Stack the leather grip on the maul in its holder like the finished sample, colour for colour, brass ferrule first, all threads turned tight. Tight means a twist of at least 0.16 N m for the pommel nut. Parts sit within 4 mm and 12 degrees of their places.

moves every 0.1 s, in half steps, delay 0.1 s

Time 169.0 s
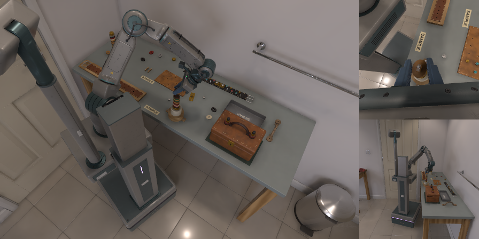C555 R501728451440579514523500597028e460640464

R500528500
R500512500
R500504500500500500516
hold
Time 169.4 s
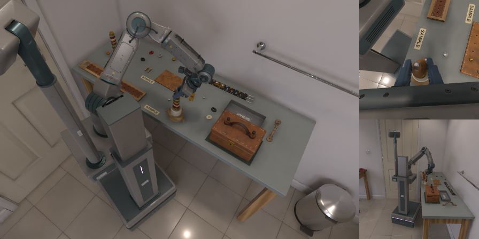C555 R501734451440579514523500597028e462644467

hold
hold
R502496501
R515478498
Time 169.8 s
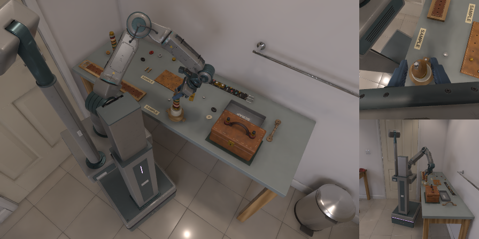C555 R501734451440579514523500597044e463644467

R528458495
R533438501
R525428515500502500500
R499428543500506500500
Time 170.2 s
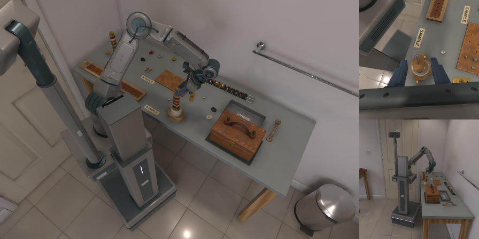C555 R506724451440579514523500597044e463642464

R473442567500508500500
R454480585502510501500
R451520590500510500500e453496529
R452542593500510500500e459506537
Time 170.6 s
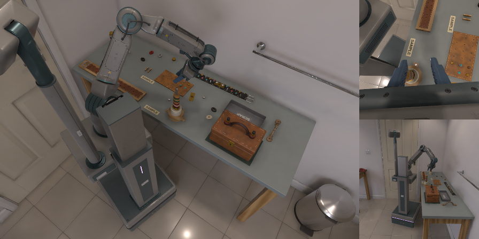C555 R501716465441579518529500596044e455637464

R452546593500510500500e463510536
R453546591502510501500e464510532
R453546589502510501500e466512532
R453546591500510500500e464514532
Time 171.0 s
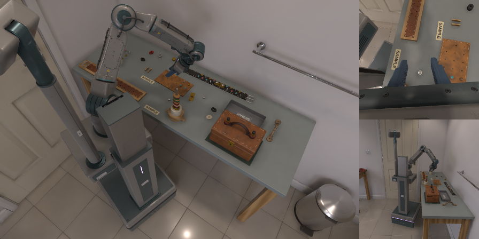C555 R491725484442579522535500594044e446639471

R453546591500510500500e464516532
R453546591501510498500e466518532
R453546591501510498500e466520532
R453546591501510498500e466522532
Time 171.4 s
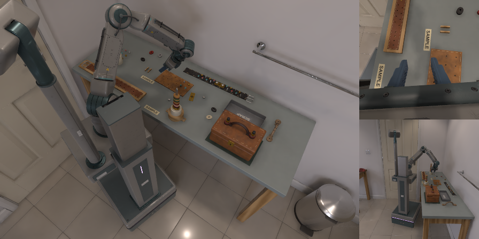C555 R481735503444579525542500591044e440642478

R453546591502512501500e468526533
R453544591502512501500
R453546589500510500500
R455546591501510498500
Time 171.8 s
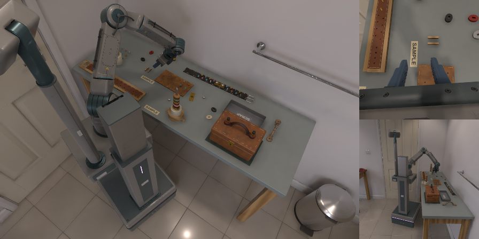C555 R471744522446579530549500587044e433647485

R453546591501510498500
R453544591502510499500
R453544589502510499500e471540531
R455546591500510500500e470544533
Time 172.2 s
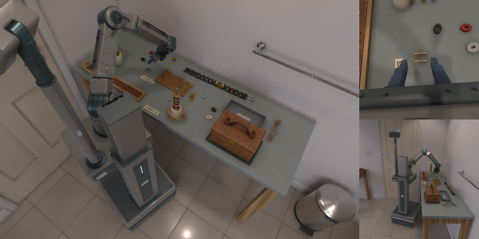C555 R462754541448579534554500584044e427654491

R455546591500510500500e473546532
R456542586502510501500
R462538573502510499500
R471528554
